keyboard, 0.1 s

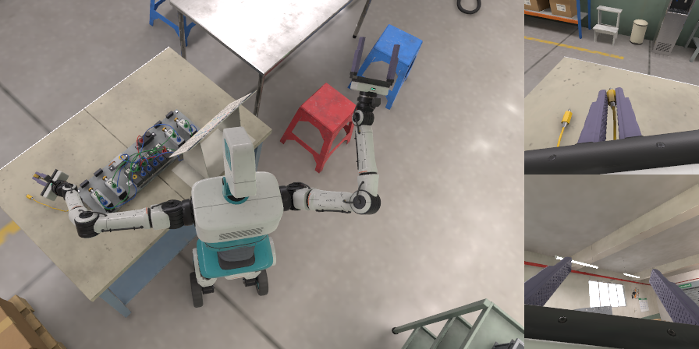R 525 1133 1066, 11 -63 77, 97 23 6, 128. L -824 1903 858, -77 45 46, 40 -23 89, 14. Base. Camera 1995, 9 90 43, 99 -10 0

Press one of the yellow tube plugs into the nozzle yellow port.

L> d4 r21 w1 i2 q3 l2 x14
